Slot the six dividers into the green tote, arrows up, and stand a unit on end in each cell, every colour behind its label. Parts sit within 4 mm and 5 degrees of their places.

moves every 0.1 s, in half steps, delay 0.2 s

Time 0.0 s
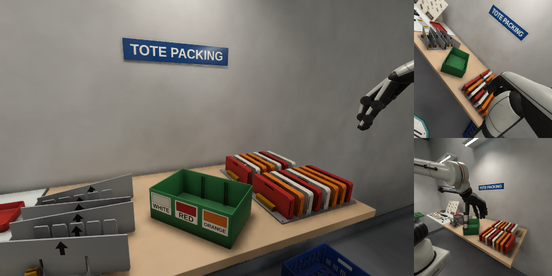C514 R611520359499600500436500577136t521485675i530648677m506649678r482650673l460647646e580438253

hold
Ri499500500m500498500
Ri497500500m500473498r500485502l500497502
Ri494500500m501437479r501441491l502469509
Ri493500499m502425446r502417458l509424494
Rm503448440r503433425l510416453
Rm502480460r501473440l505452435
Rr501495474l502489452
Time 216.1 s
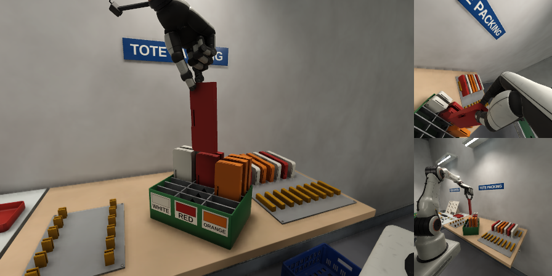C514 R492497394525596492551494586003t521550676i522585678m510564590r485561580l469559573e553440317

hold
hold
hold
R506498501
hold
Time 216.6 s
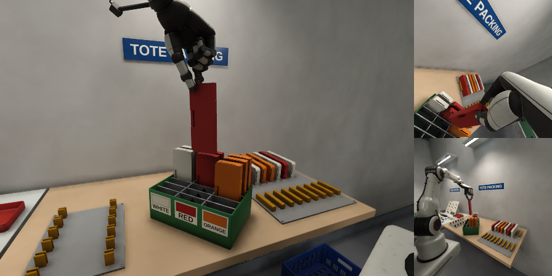C514 R491498394525597492550495586003t521550676i522585678m510564590r485561580l469559573e553440317

R504496499
R502496498
hold
R502500498
R501512494504500503500
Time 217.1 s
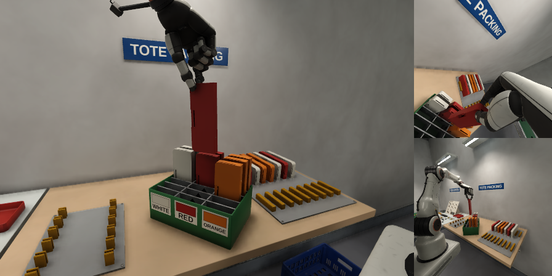C514 R492497394525597492550495586003t521550676i522585678m510564590r485561580l469559573e553439317

R500526488508500503500
R498536486508498503500
R498542488508498503500
R499556492
R503568496502500502500
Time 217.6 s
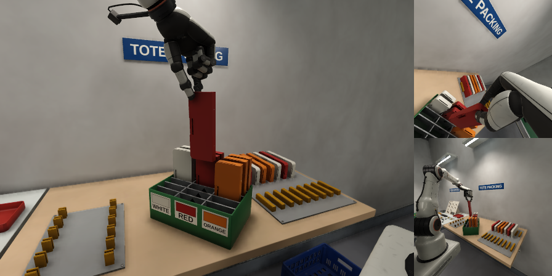C514 R491503393523597496550492586003t521550676i522585678m510564590r485561580l469559573e555438315

R504572501
R504562501
R504548499
R502532498
R502522498
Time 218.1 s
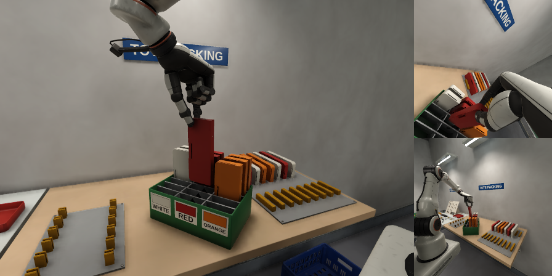C514 R491523392522598498550491586003t521550676i522585678m510564590r485561580l469559573e554439315

R502518498
R504512501
R504504501
hold
hold
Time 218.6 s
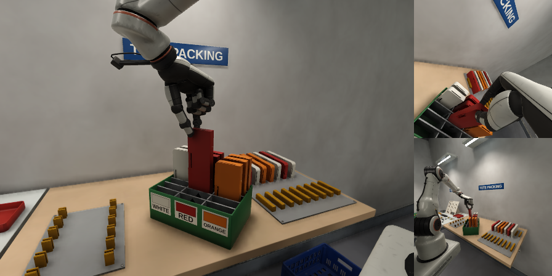C514 R491529392522598498550491586003t521550676i522585678m510564590r485561580l469559573e553440316

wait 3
R504518499
R504538499
R504552499
R504552499502500500500
R502546498
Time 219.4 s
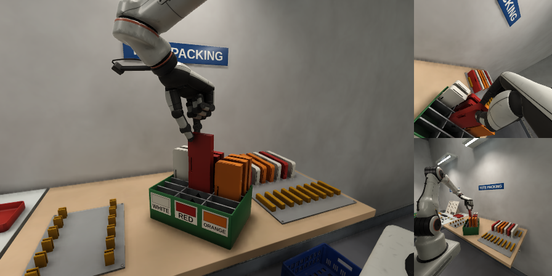C514 R491533392522598498550491586003t521550676i522585678m510564590r485561580l469559573e552440317

R502540498
R502532498
R504526499500498500500
R504520499
R502514500
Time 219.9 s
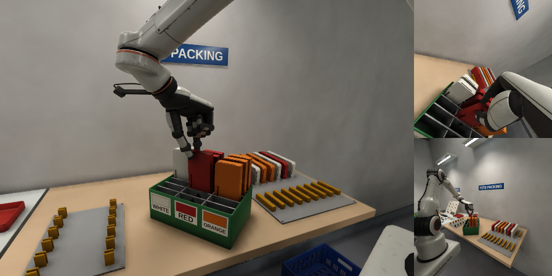C514 R491546392522598499550490586003t521550676i522585678m510564590r485561580l469559573e548443318

R502506500
R504502501
R504500501
hold
hold
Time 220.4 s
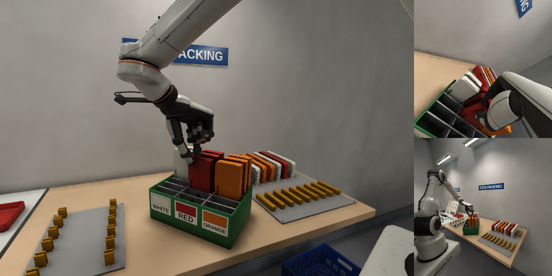C514 R491550392522598499549490586003t521550676i522585678m510564590r485561580l469559573e547443319

hold
R503500496t501513496i502486496
Rt500499500i500499500
R503500496i500501500
R503498496t500499500i500501500
R503492496t500499500i500502500
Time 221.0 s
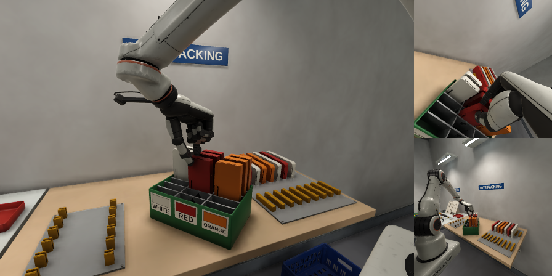C514 R491550392522598499549490586006t521548677i522586678m510564590r485561580l469559573e547443319

R502486498t500498500i499502500
R504484503t500497500i499503500
R505486505i499501500m500500502r500499501l500499501
R505488505m500497505r500499502l501497504
R506488503i500499500m500496506r501496505l501497504
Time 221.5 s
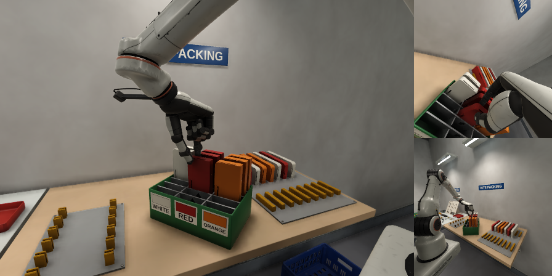C514 R491548392522598499549490586010t521545677i521590679m510564590r485561580l469559573e547443318

R506472503t500499500m499499509r500498508l501498507
R510454504500502500500t500503500i500495499m499502511r500499511l501499509
R524448512500504502500i501495499r500500508
R542454527502508502500t501511497i502488496m500501502r500500501l501501501
R564464541502512502500t501500500i500499500m500500502r500500501l500500501
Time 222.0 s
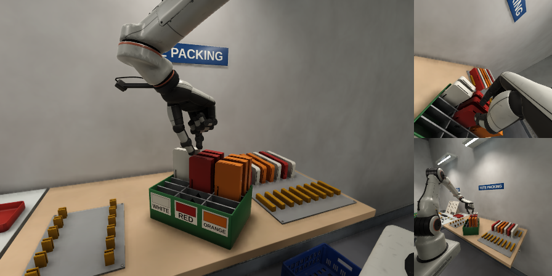C514 R492540393522598499550490586007t521545677i522587678m509561603r486557592l470555583e550441318

R581476552501514504500t501506499i501495499m500500499r500500499l500500499
R588484555501514504500t501511497i502490497m500500496r500501496l501501496
R588490555503516505500t499499500i499502500m500500501r500500501l501500500
R586496555504516503500t499493502i498508503
R588500555504516503500i498508503
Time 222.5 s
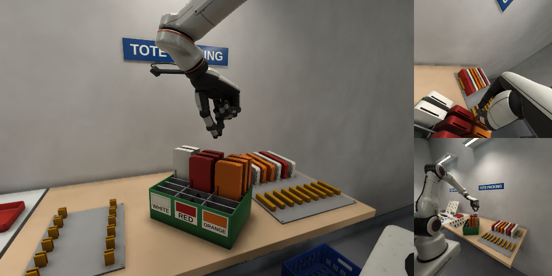C514 R511533406517598497560492579000t523557674i524576675m509562602r486558590l470556581e560437319

R588502555504516503500l500500501
R588502557504516503500
R586502557504514503500
R586502555504514503500
R588504555506516503500
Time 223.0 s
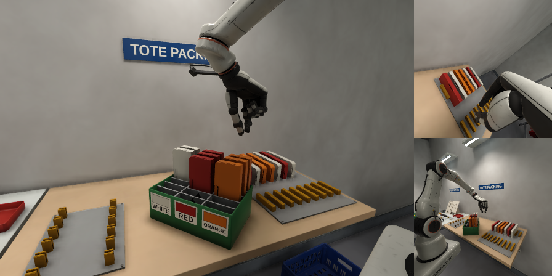C514 R534534422513599497572493569003t521548676i522585678m509562605r486557594l470555584e567436322

R588504557506516503500
R586506555504516503500
R586510555504516503500
R584514555504516503500
R584518555504516503500
